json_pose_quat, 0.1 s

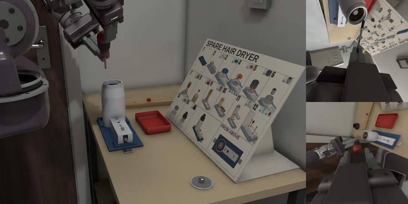R 321 -26 334, 35 70 -62, 19 -70 -69, 47. L 368 81 243, 35 -67 -65, 88 -1 48, 5. Base. Camera -19 -718 429, 54 77 -35, 82 -57 0
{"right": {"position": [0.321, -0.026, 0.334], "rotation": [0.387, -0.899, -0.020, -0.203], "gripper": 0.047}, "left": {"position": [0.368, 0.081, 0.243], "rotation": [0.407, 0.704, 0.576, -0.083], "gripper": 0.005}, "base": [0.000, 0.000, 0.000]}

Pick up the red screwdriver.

{"left": {"position": [0.369, 0.082, 0.244], "rotation": [0.407, 0.705, 0.575, -0.083], "gripper": 0.000}, "base": [0.000, 0.000, 0.001]}
